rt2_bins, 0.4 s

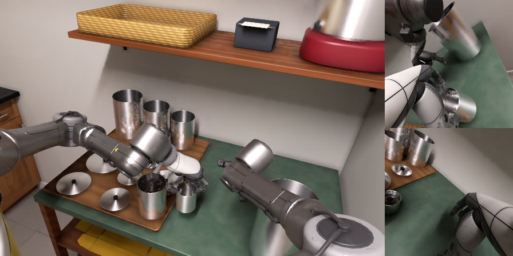R 738 31 104, 1 0 -100, 82 57 0, 57, tips 10 1 134, 16 101 135, 7 47 80, -11 43 71. L 567 110 126, 9 15 -98, -83 56 1, 38, tips 13 -13 129, 17 -87 129, 7 -49 68, -11 -47 60. Base. Camera 153 -344 733, 58 62 -52, 75 -66 5

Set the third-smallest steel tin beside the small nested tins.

0 128 128 128 128 128 128 113 128 128 128 128 128 128 128 128 128 128 128 128 128 127 92 128 128 131 198 128 128 128 128 128 128 128 128 128 128 128 128 128 128 128
